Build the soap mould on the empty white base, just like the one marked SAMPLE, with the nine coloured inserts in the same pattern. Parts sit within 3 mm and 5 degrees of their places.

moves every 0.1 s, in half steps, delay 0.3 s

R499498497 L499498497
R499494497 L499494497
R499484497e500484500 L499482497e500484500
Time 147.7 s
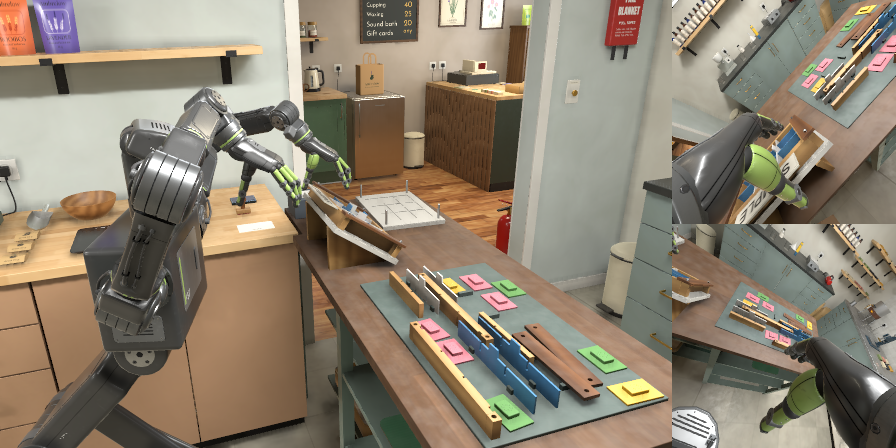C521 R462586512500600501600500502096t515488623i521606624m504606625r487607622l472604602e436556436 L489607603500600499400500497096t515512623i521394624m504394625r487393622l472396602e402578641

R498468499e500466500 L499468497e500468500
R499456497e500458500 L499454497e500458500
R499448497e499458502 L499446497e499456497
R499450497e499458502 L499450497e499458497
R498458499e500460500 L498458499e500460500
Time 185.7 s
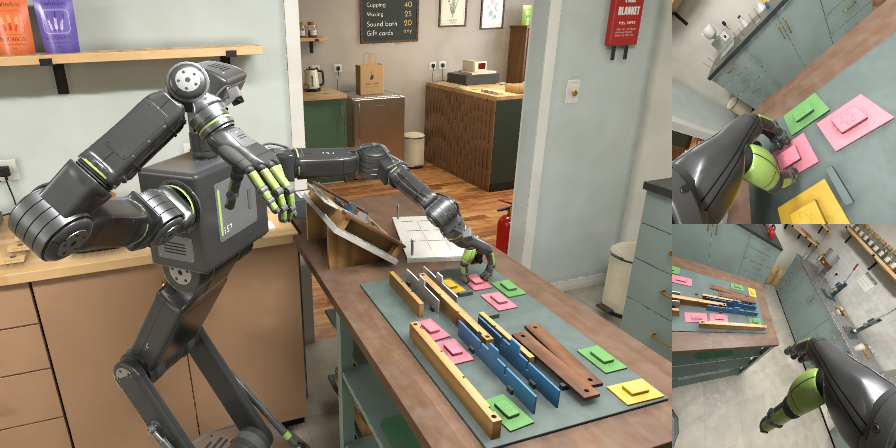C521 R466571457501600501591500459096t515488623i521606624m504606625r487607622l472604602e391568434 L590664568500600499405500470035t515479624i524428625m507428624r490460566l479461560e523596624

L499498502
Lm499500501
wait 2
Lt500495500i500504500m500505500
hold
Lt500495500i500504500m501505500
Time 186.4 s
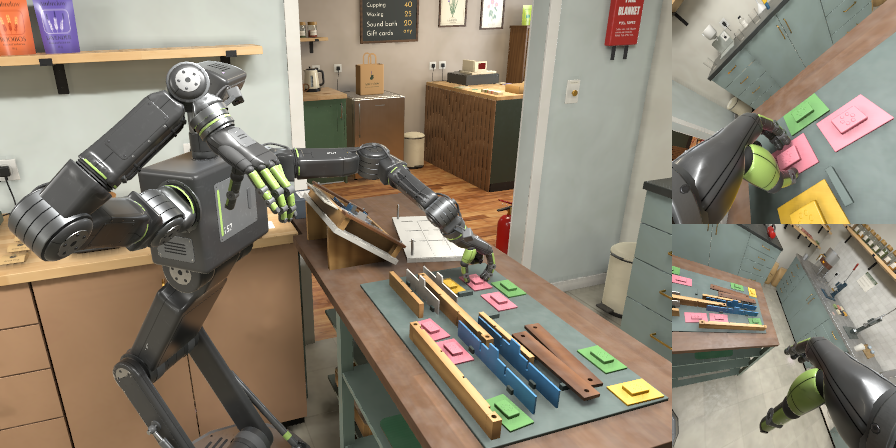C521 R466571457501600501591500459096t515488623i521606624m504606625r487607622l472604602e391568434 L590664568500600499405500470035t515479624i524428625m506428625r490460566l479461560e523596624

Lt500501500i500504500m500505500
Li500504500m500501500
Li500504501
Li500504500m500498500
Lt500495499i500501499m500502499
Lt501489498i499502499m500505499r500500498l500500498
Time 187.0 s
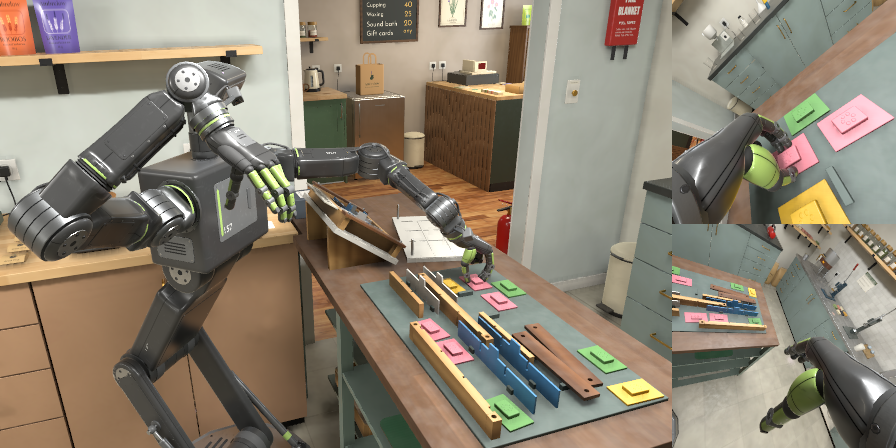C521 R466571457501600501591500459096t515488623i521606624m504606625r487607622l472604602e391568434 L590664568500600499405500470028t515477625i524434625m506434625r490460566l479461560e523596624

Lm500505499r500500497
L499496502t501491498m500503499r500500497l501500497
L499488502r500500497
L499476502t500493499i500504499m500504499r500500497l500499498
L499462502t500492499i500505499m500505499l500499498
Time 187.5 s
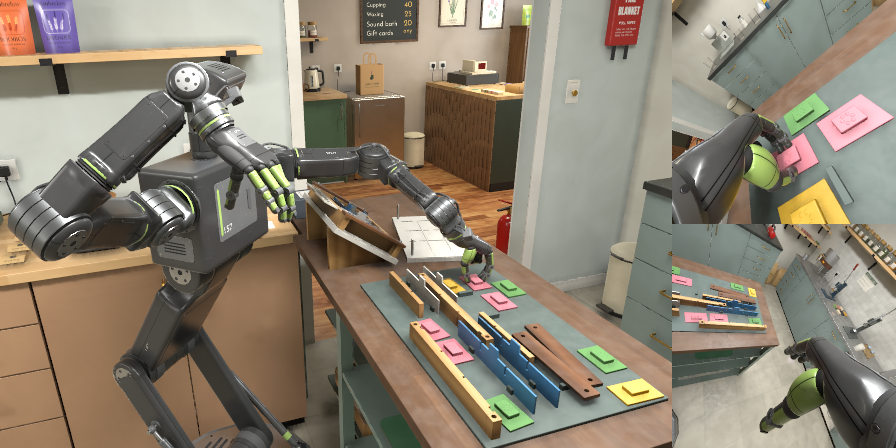C521 R466571457501600501591500459096t515488623i521606624m504606625r487607622l472604602e391568434 L589664568500600499405500470023t515474624i523435625m506436625r490460564l479461558e523596624

L499460502t500491498r500499498
L499470502t501488497i499506498m500507498r500499498l500499498
L499480502t501487496i499507498r500499498
Lt501486496m499508497r499499498l500499498
hold
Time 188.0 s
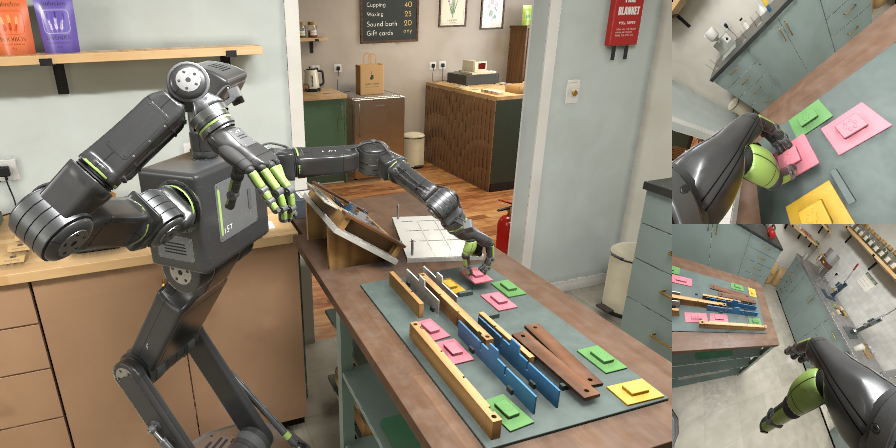C521 R466571458501600501591500459096t515488623i521606624m504606625r487607622l472604602e391568434 L590657568500600499405500470022t515473624i524436625m506436625r490459560l479460555e523593625

Lt501485496i499507498r500499498l500499498
hold
hold
Lr499499499
hold
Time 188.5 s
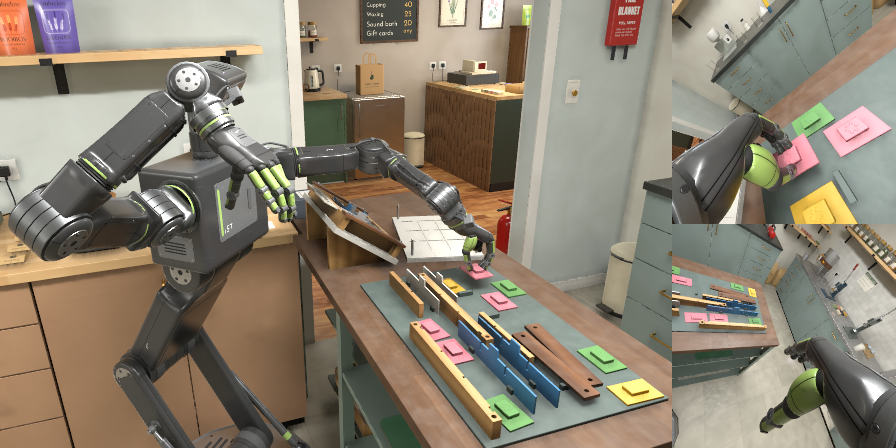C521 R466571457501600501591500459096t515488623i521606624m504606625r487607622l472604602e391568434 L590655568500600499405500470021t515473624i523436625m506437625r490457557l478458551e523592625

L498498503
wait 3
L496488509
L495478523
L492472552500504500500
L490474580500508500500e476482573
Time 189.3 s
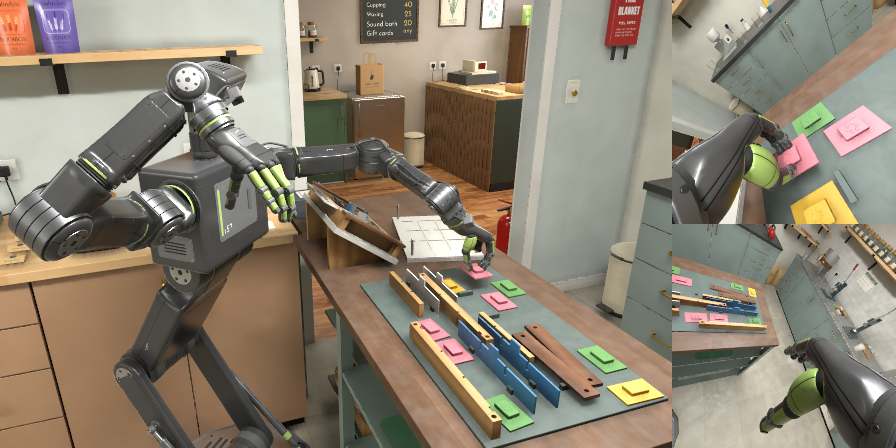C521 R466571457501600501591500459096t515488623i521606624m504606625r487607622l472604602e391568434 L589655569500600499405500470021t515473624i523436625m506437625r489457556l478458551e523592626

L487480599500508500500
L483488606500508500500
L484490607500508500500
L484494607500508500500
L484496607500508500500e444500578
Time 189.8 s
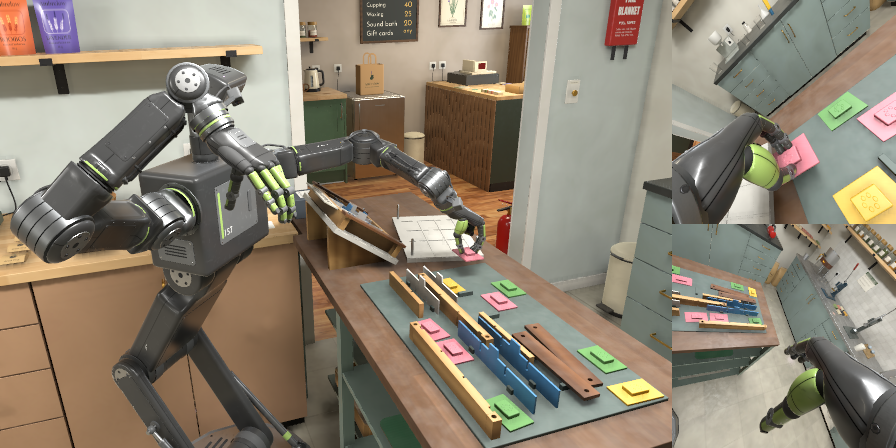C521 R466571458501600501591500459096t515488623i521606624m504606625r487607622l472604602e392568434 L586649593501600499403500477021t515473624i523436625m506437625r489457556l478458551e515589646

L484496607500508500500
L484498607500508500500
L484500607500510500500
L483496606500510500500
L483498606500508500500
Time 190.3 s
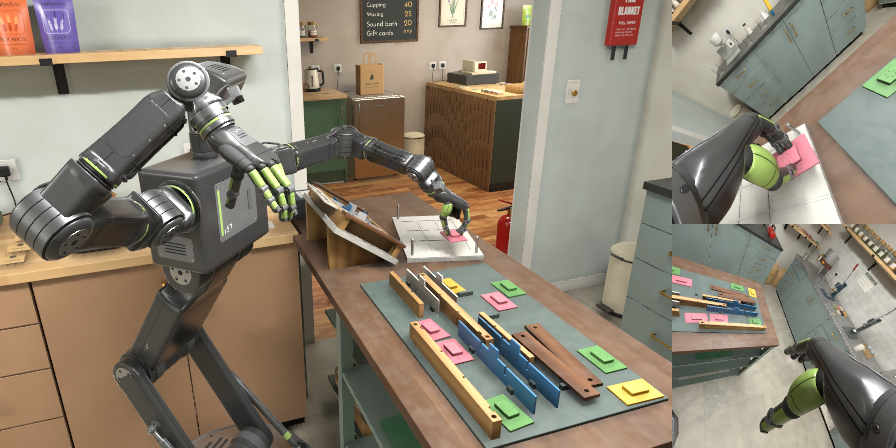C521 R466571458501600501591500459096t515488623i521606624m504606625r487607622l472604602e391568434 L583649620501600499401501483021t515473624i523436625m506437625r489457556l478458551e499591667

L484500607500508500500
L484502607502508501500
L483508606502508501500
L483514602500508500500
L484524593500508500500
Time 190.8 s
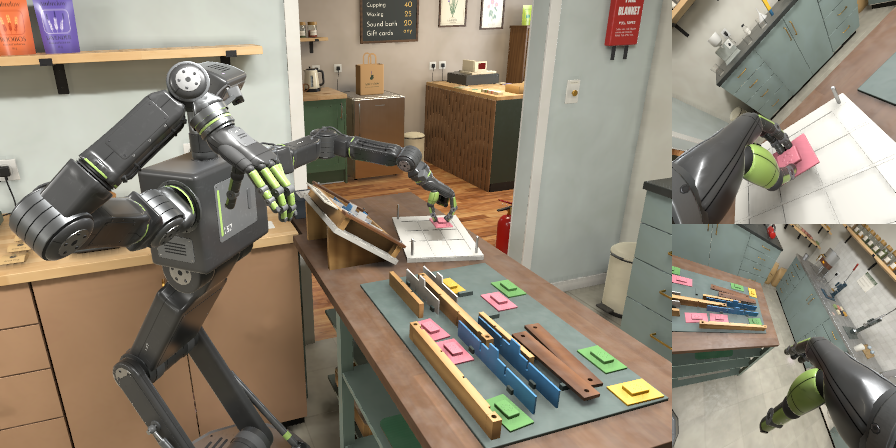C521 R466571458501600501591500459096t515488623i521606624m504606625r487607622l472604602e392568434 L579649649501600499400501492021t515473624i523436625m506437625r489457556l478458551e484594678

L486534579501506498500
L491534549501504498500
L496526521
L498514503
hold
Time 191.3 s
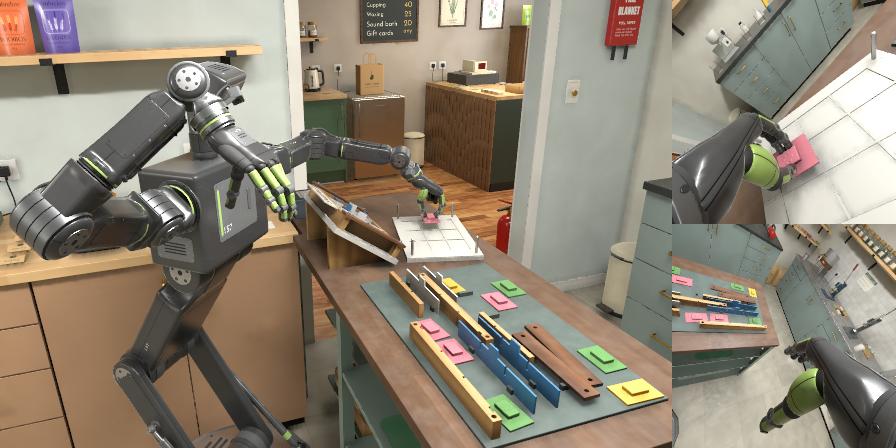C521 R466571458501600501591500459096t515488623i521606624m504606625r487607622l472604602e392568434 L576657672501600499400501498021t515473624i523436625m506437625r489457556l478458551e477595682

hold
hold
hold
hold
hold
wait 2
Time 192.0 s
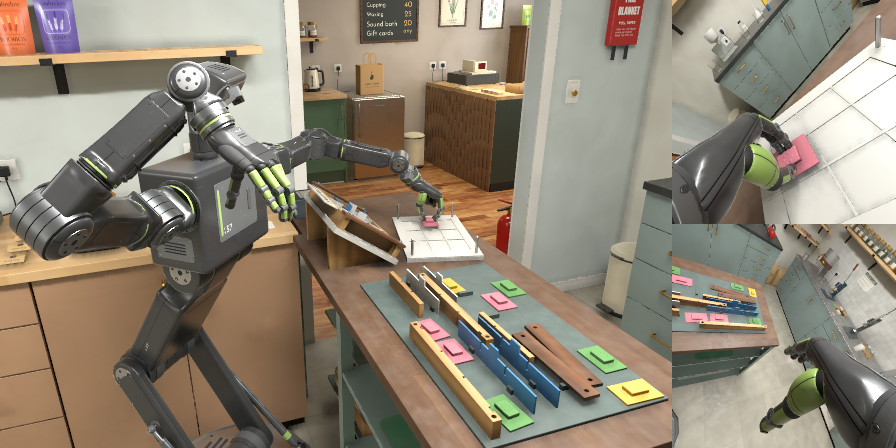C521 R466571458501600501591500459096t515488623i521606624m504606625r487607622l472604602e392568434 L576659673501600499400501498021t515473624i523436625m506437625r489457556l478458551e477595681

L498496496
hold
L498496496
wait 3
L496500499
L494506498m500509496r500500499
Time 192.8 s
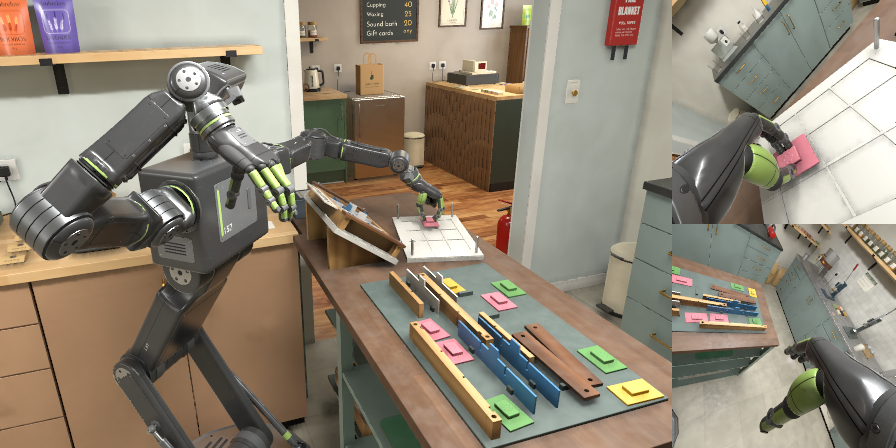C521 R466571458501600501591500459096t515488623i521606624m504606625r487607622l472604602e392568434 L576659672501600499400501498021t515473624i523436625m506437625r489457556l478458551e477595681

L496508499
L498506499
L498506499
L497504498
L497502498
hold
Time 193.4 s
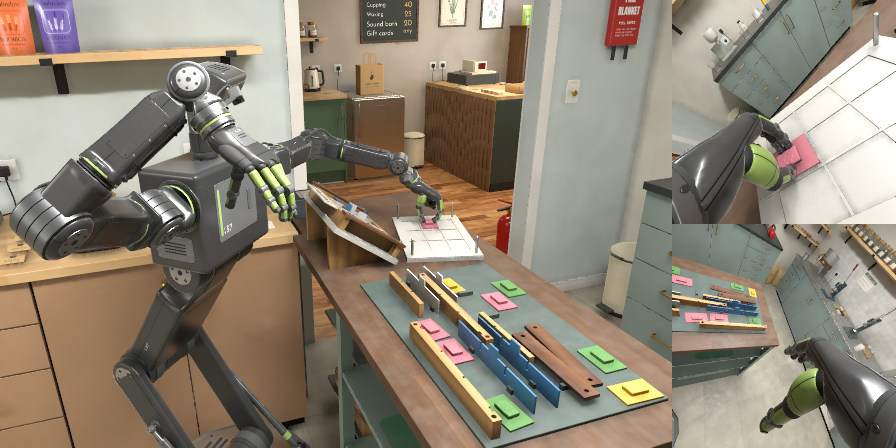C521 R466571458501600501591500459096t515488623i521606624m504606625r487607622l472604602e392568434 L575661672501600499400501498021t515473624i523437625m506437625r490457556l478458551e477595681

L498498499499500502500
hold
L498498499
Lt501489498i499505499m500506498
Lt500496499i500502499m500502499
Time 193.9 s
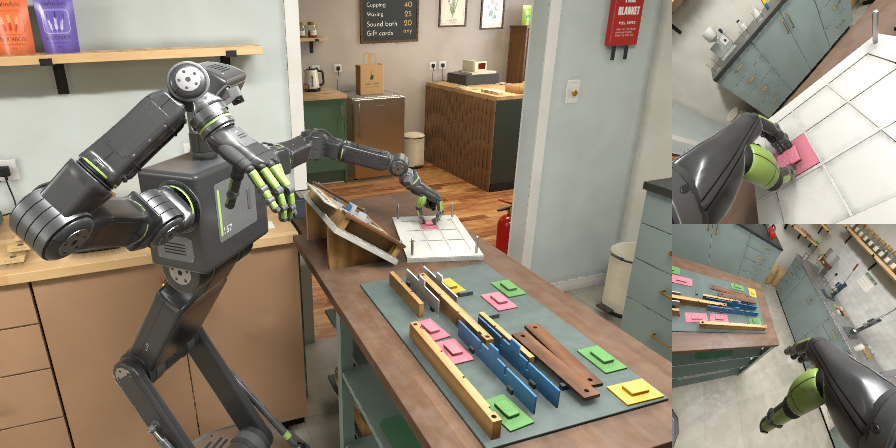C521 R466571458501600501591500459096t515488623i521606624m504606625r487607622l472604602e392568434 L575662672500600498400500498021t515473624i523437625m506437625r490457556l478458551e477595681

Lt500501500i500499500m500499500
Lt500503500i500497500m500497500
Lt500505500i500495500m500495500
Lt500506500i500493500m500492500r500500503l501502503
Lt500506500m500494500r500501504l500501503
Lt500502500r500502507l501502505
Lt500499500r500501504l500501503
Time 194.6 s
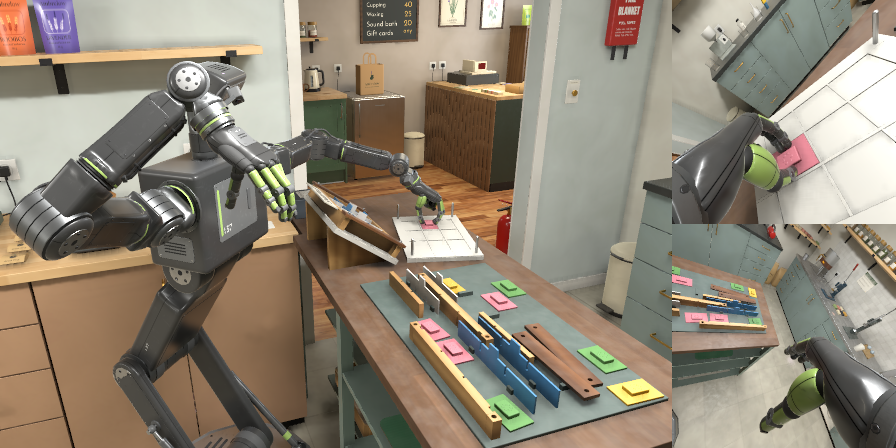C521 R466571458501600501591500459096t515488623i521606624m504606625r487607622l472604602e392568434 L575662672500600498400500498032t515478624i523431625m507431625r490457557l478459552e477595681

Lr500499503
Lr500500502l500500502
Lt500499500r500500502
Lm500499501
Re497494498 L498496499t500506500i500493500m499492501r500501501l501500502e503486499
L497484498t500507500m499489500r500501501
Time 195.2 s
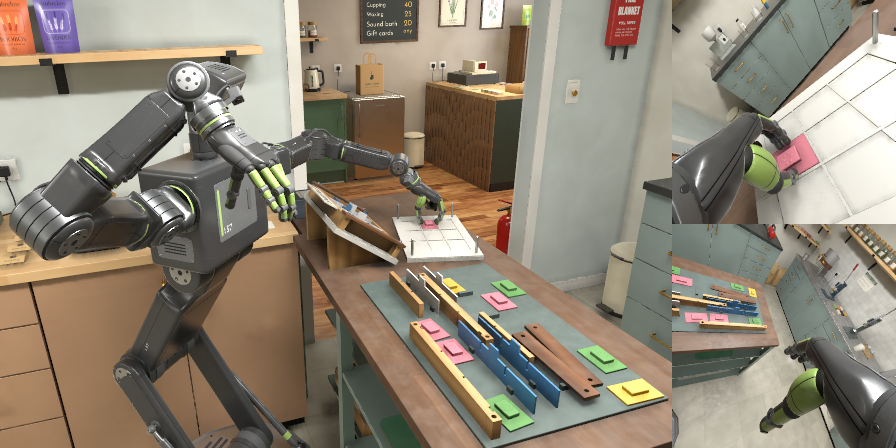C521 R466571458501600501591500459096t515488623i521606624m504606625r487607622l472604602e392568434 L575662672500600498400500498036t515479624i523428625m507428625r490459564l478460558e477595681

L498470492i500494500
L495452475500504500500m500498500r500500501
L491434456501510498500m501502500
L487438433501514498500
L485450414500518500500
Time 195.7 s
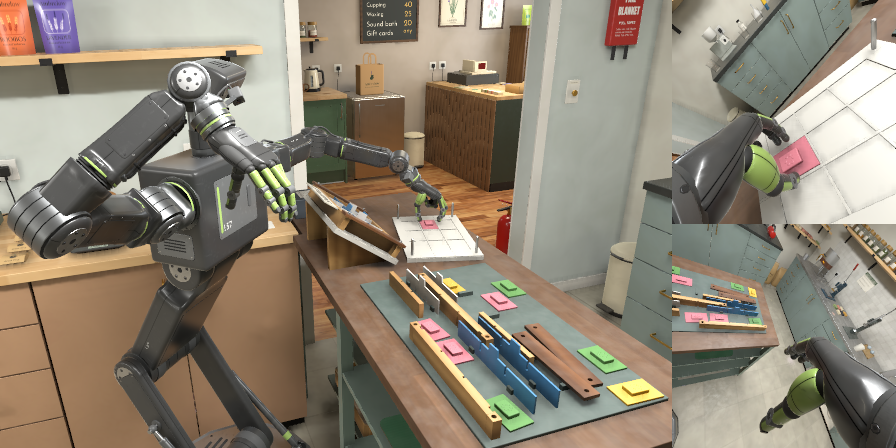C521 R466571458500600501591500459096t515488623i521606624m504606625r487607622l472604602e391567434 L575654668501600498400501501051t515485624i523421625m506418625r490460566l479461560e476593682

L484464401500520500500
L483476395500522500500
L481486394499522502500
L481492394499522502500
L483496395500522500500
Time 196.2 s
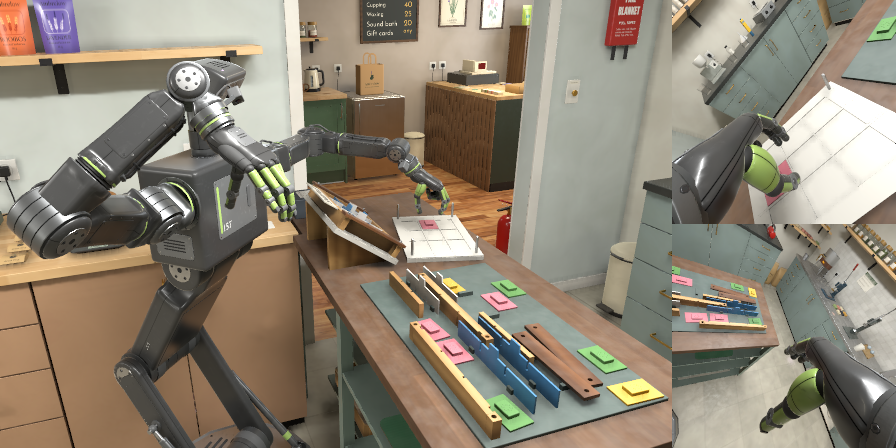C521 R466571458501600501591500459096t515488623i521606624m504606625r487607622l472604602e391567434 L571645646501600499401501517050t515486624i523420625m507420625r490459566l479461560e477593681

L481496394500522500500
L481498394498522499500
L480498396498522499500
Re500500500 L480498396500522500500e547490469
L482498397500522500500
